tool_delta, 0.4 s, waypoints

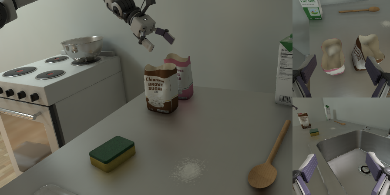R -401 263 133, 89 7 45, 45 4 -89, 96. L 40 173 889, 58 60 -56, -71 1 -71, 96. Camera 1272, -4 37 93, 99 11 0

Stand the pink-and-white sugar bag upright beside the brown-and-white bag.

R499501500500500500500 L522516464503479502500
